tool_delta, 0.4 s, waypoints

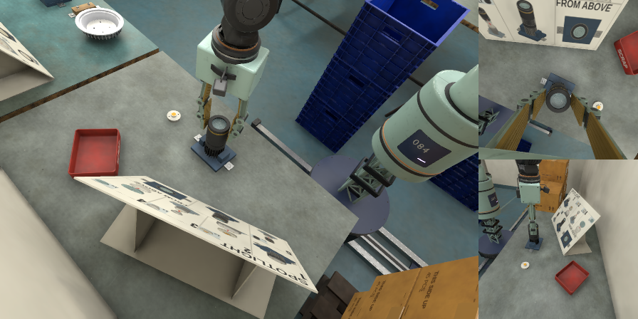R 51 545 429, 0 100 0, -91 0 41, 68. Base. Camera 678, 16 84 51, 98 -19 0

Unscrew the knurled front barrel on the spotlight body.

R500501500500500499455
